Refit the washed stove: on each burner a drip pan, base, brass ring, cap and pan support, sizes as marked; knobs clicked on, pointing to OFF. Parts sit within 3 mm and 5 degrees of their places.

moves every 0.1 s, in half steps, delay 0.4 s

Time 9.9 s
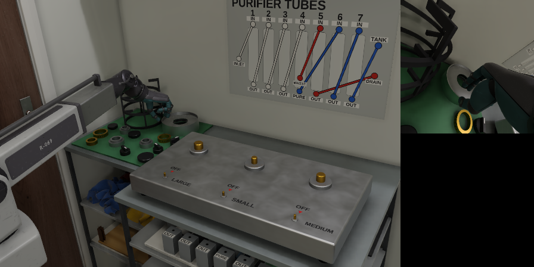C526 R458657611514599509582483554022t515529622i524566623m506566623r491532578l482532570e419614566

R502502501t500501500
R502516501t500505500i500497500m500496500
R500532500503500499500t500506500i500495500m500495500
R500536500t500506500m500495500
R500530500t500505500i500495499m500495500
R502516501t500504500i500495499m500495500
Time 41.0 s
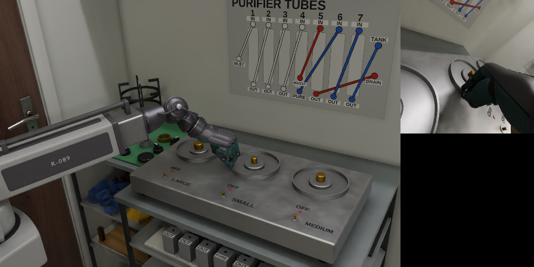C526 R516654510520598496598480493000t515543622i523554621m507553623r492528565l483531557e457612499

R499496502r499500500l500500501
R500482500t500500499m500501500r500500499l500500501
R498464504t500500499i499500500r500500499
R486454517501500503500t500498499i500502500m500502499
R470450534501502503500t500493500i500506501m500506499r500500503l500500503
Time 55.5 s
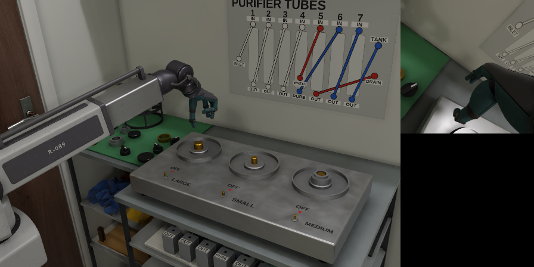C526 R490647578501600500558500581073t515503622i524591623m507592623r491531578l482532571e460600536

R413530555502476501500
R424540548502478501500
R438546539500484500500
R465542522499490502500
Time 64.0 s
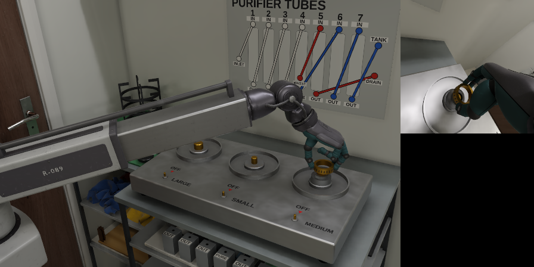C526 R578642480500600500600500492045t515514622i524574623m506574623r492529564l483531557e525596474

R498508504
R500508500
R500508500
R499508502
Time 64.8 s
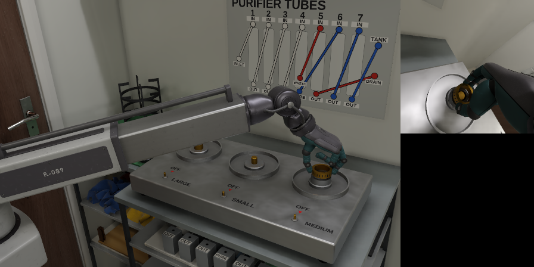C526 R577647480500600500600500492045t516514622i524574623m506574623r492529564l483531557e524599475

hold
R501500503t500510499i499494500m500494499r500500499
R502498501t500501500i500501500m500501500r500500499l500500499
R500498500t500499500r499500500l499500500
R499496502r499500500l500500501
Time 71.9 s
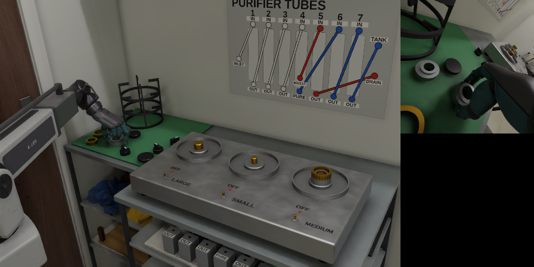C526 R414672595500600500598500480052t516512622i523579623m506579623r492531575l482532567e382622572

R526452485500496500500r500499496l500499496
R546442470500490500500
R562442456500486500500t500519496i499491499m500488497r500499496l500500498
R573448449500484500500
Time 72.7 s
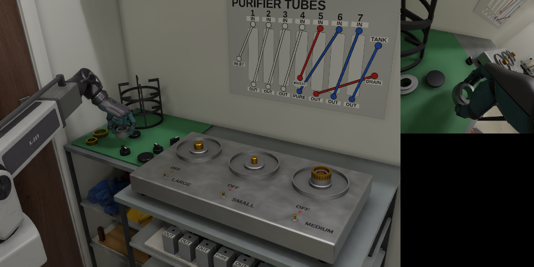C526 R427657586500600500599500489051t516512623i524578623m506579623r492528568l483530559e393609561

R583468443500480500500
R583470443501480498500
R585472444501482498500
R585474444498482499500
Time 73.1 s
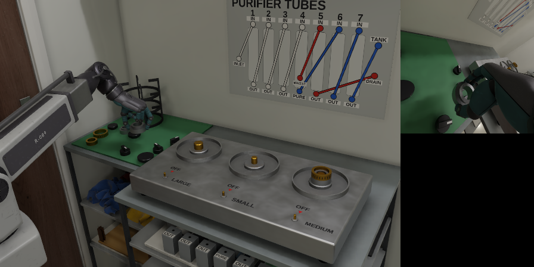C526 R445649574499600500600501503051t516512623i524578623m506579623r492528565l483531557e407602547

R584474441498482499500
R584476441501482498500
R586478442501482498500t499518496
R585480444500480500500
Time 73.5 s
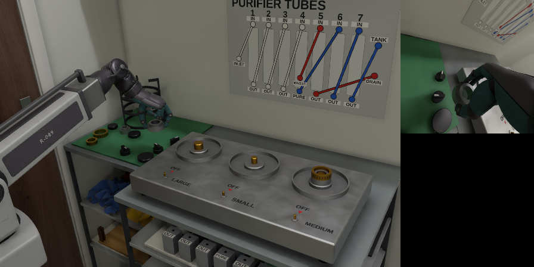C526 R463642562499600500598501518051t516512623i524578623m506579623r492528564l483531557e422597533

R585486444500480500500
R583494443501482498500
R569510453501486498500
R550526466498490499500
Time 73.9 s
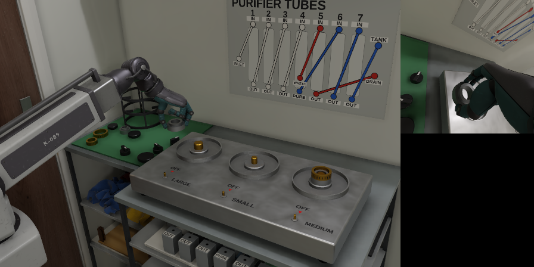C526 R483637547499600500594501534051t515512622i524578623m506579623r492528564l483531557e439594520

R528532481498494499500
R510528494
R502518501
hold
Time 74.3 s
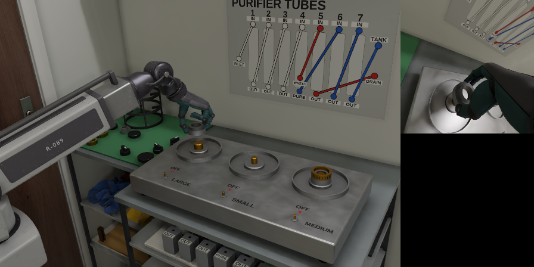C526 R495639539500600500591500542051t515512622i524578623m506579623r492528564l483531557e452595509

hold
hold
hold
hold
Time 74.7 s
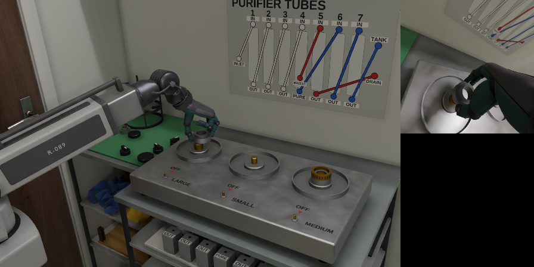C526 R497644538500600500590500543051t515512622i524578623m506579623r492528564l483531557e453598508

hold
R499500502
hold
R501500503
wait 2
R495504502
R488510501
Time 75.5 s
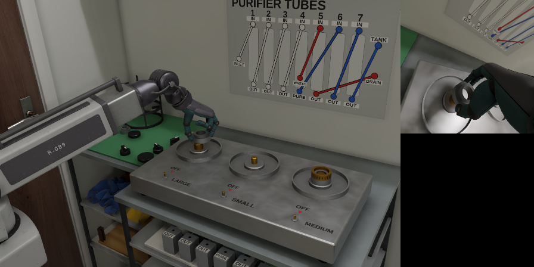C526 R496644538500600500590500543051t515512622i524578623m506579623r492528564l483531557e453598509

R488510501
R491508500
R495512502
R499516502
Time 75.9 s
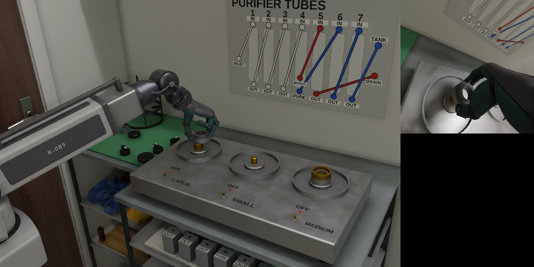C526 R496644538500600500590500543051t515512622i524578623m506579623r492528564l483531557e452599509

R502518501
R502518501
R502518501
R502516501
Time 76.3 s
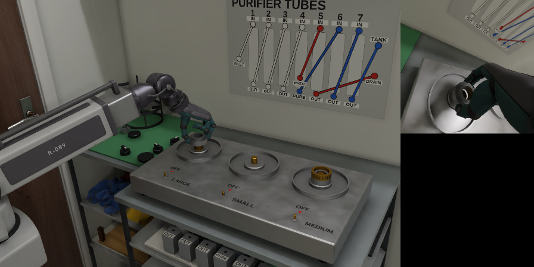C526 R494647538500600500590500543051t515512622i524578623m506579623r492528564l483531557e450602509

R500510500
hold
hold
hold
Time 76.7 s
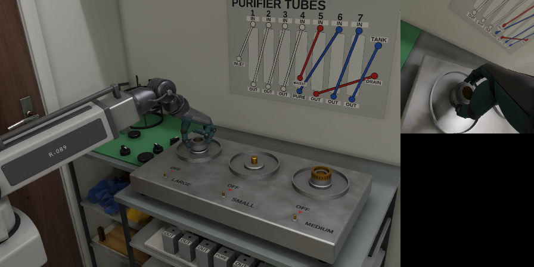C526 R494651538500600500590500543051t515512622i524578623m506579623r492528564l483531557e450605508

Rt500509499i500495500m500493499r500500499
R500498500t500500501i500501500m500501500r500500499
Rt500499500r499500500
R502496501r499500500
R502480501t500500499i500501500m500501500r500500499
R498462504t500499500r500500499
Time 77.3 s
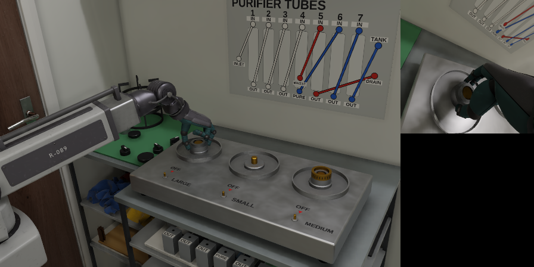C526 R494651538500600500590500543053t515511623i524579623m507580623r492528564l483531557e450605508

R487452516t500495500i500505500m500505500r500500501l500500501
R471450532t500493500i500509500m500508500r500501505l500500502
R452464556t500493500i500510500m500509500r500501505l500500508
R435482574t500497499l500501510
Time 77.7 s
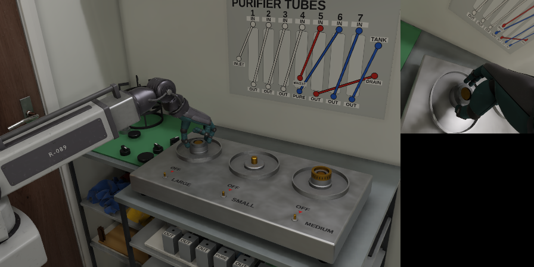C526 R494647538500600500590500543056t515510622i524580623m507582623r492528564l483531557e450601509

R428496582r499502508l500501509
R427504583l500501506
R427510583r499501505l500500504
R428512582l500501502
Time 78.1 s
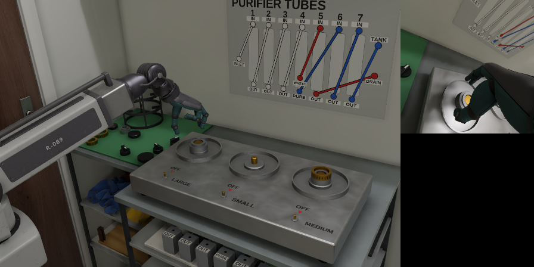C526 R483639549500600500590500543073t514503622i524591623m507591623r492529570l482531563e442595518

R428516582r500500501l500501502
R428518582
R428520582
R429520580
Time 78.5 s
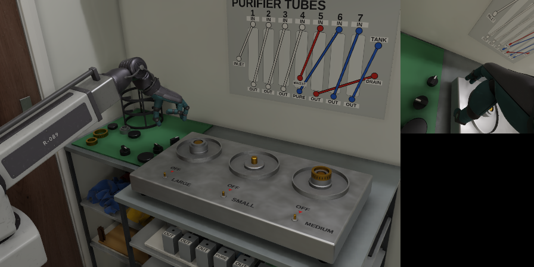C526 R467641567500600500590500543073t514503622i524591623m507591623r491531577l482532569e429596532

R429524580
R430526578
R430530578
R434536576
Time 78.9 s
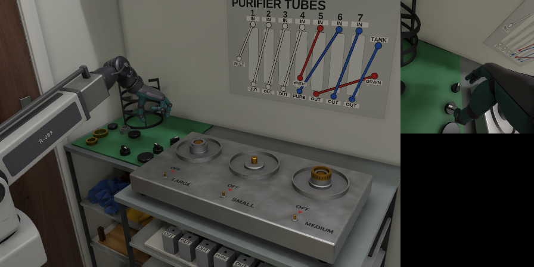C526 R451645585500600500590500543073t514503622i524591623m507591623r491531578l481532570e416599548

R443546567
R455552553
R475546530
R493532510
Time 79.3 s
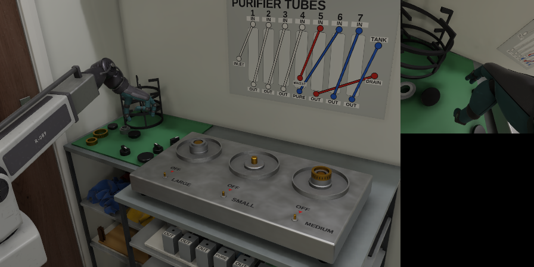C526 R436651602500600500590500543073t514503622i524591623m507591623r491531578l481532570e404605563

R500516500
R503506499
hold
hold
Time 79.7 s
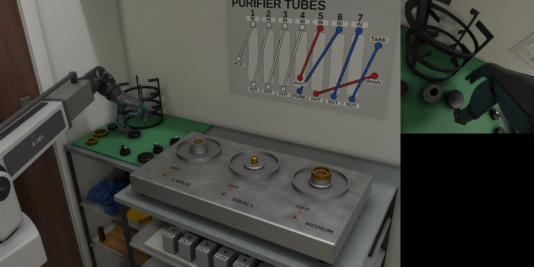C526 R429661609500600500590500543073t514503622i524591622m507591623r491531578l481532570e399612570

hold
hold
hold
R504500497
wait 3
R501510498t501502501i500496501m500497500
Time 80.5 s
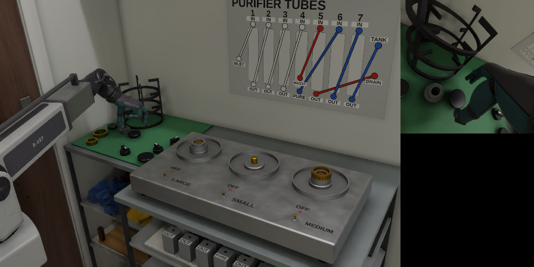C526 R429662609500600500590500543073t514503622i524591622m507591623r491531578l481532570e399613569

R502522496t501506501i500493501m500494500
R502534496t500509500i500490500m500491499
R501538498t500510500i500491500m500489500
R503532499t500508500i500492500m500489500
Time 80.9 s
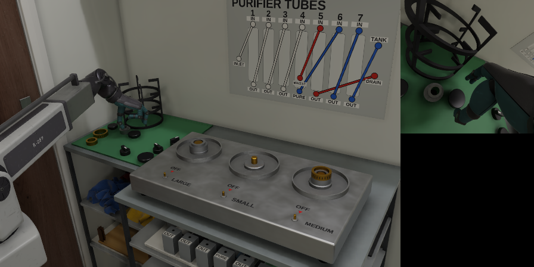C526 R429663609500600500590500543072t515503622i524590623m507591623r491531578l481532570e399614569

R503522499t500507500i500497500m500495500
Rt500506500i500496500m500495500
Rt500498499i500496499m500497499
Rt500504498i499492499m500493498r500500497l501500498
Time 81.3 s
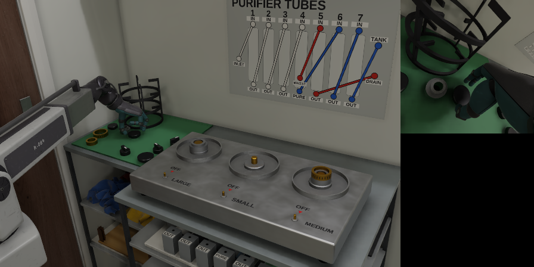C526 R429670608500600500590500543050t515514622i524579623m507579623r491531578l481532570e399620569

Rt501513497i499490499m499490497r500499496l502499496
Rt501518497r500499496
Rt501519496i499489499m500489498r500499496l502500496
R503498499t501519496i499488499m500488498r500499496l502500496
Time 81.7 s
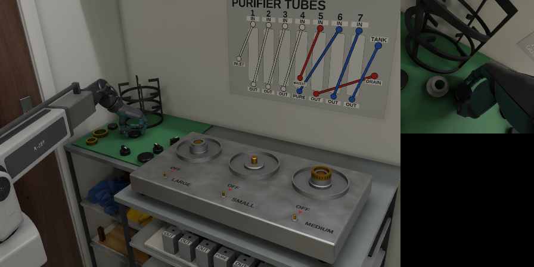C526 R429671608500600500590500543046t515514622i524575623m507575623r491531577l482532570e399621569

R505484498r500499496l501499496
R510466494i499488498r500499496l501499496
R533450481500502500500t501518496i499489498r500499496l500499496
R558444468500504500500t501516497i499490498m500490497r500499496
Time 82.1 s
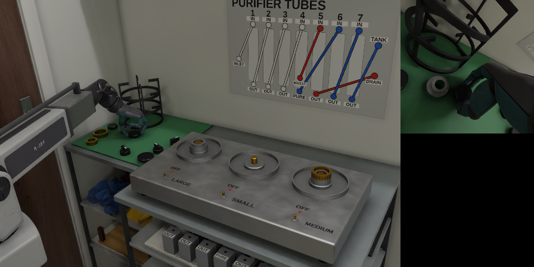C526 R429671608500600500590500543044t515515622i524574623m506574623r492530573l483532564e399621569

R576450457500506500500t501515497i499491499r500499496l500500498
R585460453500506500500t501516497r500500496l500501498
R591468449500506500500t501518496i498490499
R592472448500506500500t501517496r500500497
